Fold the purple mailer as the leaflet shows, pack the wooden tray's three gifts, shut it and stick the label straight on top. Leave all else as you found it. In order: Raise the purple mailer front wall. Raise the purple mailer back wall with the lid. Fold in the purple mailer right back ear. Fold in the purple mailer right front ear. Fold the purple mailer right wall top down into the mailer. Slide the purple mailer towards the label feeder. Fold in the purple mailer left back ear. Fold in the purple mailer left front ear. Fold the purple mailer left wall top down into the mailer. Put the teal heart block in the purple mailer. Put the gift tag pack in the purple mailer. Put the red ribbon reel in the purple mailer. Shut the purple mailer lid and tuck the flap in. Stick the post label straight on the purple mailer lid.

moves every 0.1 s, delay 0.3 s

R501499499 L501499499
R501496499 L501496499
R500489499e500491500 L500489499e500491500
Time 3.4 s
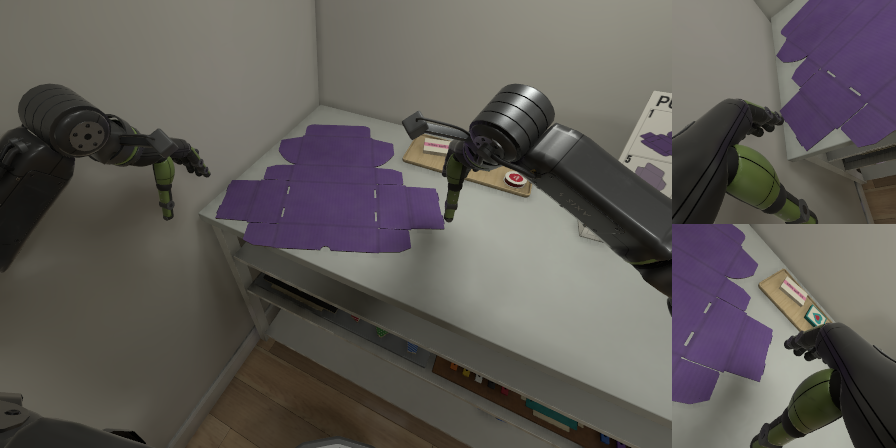C549 R551596357500600499522501598096t515488623i521606624m504606625r487607622l472604602e603573286 L434597358501600501478501403096t515512623i521394624m504394625r487393622l472396602e387585281 E514548

R500483499e500484500 L500483499e500483499
R501482499e500482500 L501481499e500482499
R501489498e500489500 L501488498e500488500
hold
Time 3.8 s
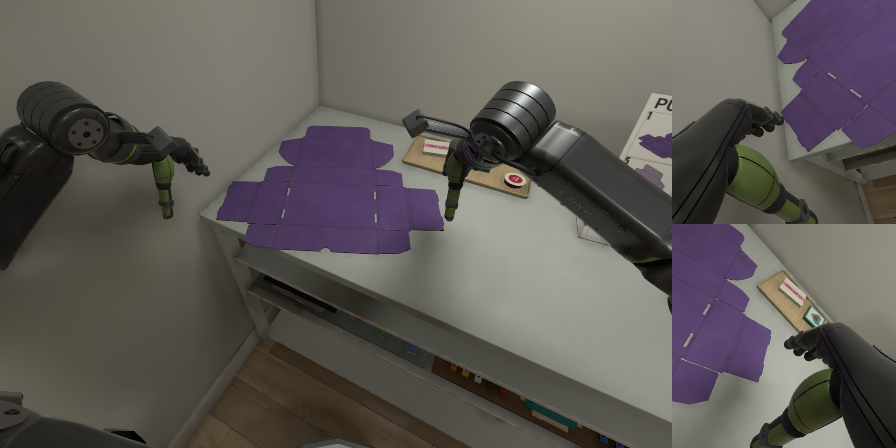C549 R551596357500600499522501598096t515488623i521606624m504606625r487607622l472604602e602572286 L433596358501600501478501403096t515512623i521394624m504394625r487393622l472396602e387585281 E514548

hold
L501498499
hold
hold
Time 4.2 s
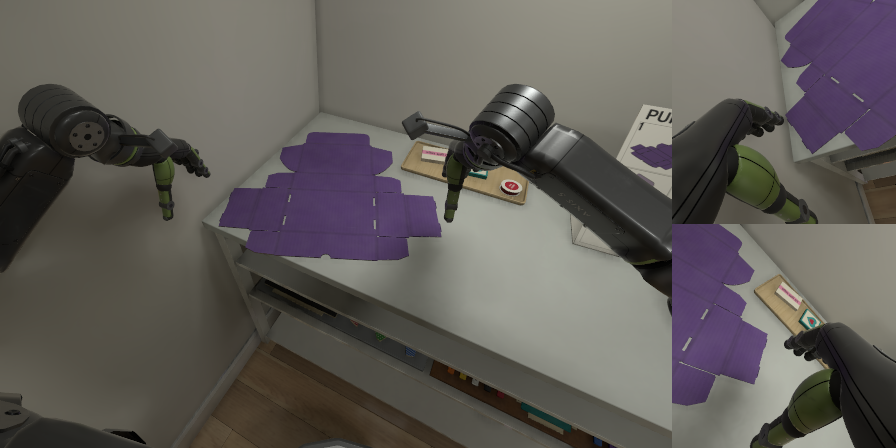C549 R551597357500600499522501598096t515488623i521606624m504606625r487607622l472604602e603573286 L433597358501600500478500403096t515512623i521394624m504394625r487393622l472396602e386585281 E514548

hold
L504501499
L510505499499500499500
L517509499498500498500
L525513500497500497500
